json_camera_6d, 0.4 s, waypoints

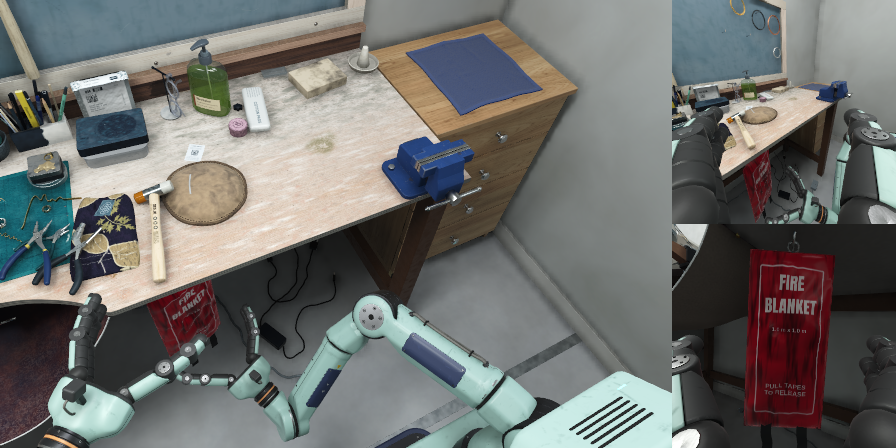R -309 285 1272, -72 -69 7, 62 -59 51, 152, tips 0 -111 163, 15 111 164, -15 111 164. L -300 162 803, 31 -70 64, 95 27 -16, 152, tips 0 92 177, 15 -91 178, -15 -91 178. Camera 1856, 8 -60 -80
{"right": {"position": [-0.309, 0.285, 1.272], "rotation": [0.308, -0.411, -0.858, 0.624, -0.593, 0.508], "gripper": 0.152, "thumb": [0.000, -0.111, 0.163], "index": [0.015, 0.111, 0.164], "middle": [-0.015, 0.111, 0.164]}, "left": {"position": [-0.300, 0.162, 0.803], "rotation": [0.063, -0.661, -0.748, 0.948, 0.275, -0.163], "gripper": 0.152, "thumb": [0.000, 0.092, 0.177], "index": [0.015, -0.091, 0.178], "middle": [-0.015, -0.091, 0.178]}}

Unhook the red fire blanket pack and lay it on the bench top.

{"right": {"position": [-0.365, 0.242, 1.311], "rotation": [0.383, -0.332, -0.862, 0.627, -0.592, 0.507], "gripper": 0.152, "thumb": [0.000, -0.105, 0.167], "index": [0.015, 0.105, 0.167], "middle": [-0.015, 0.105, 0.167]}, "left": {"position": [-0.300, 0.161, 0.802], "rotation": [0.064, -0.661, -0.748, 0.947, 0.275, -0.163], "gripper": 0.152, "thumb": [0.000, 0.092, 0.177], "index": [0.015, -0.091, 0.178], "middle": [-0.015, -0.091, 0.178]}}
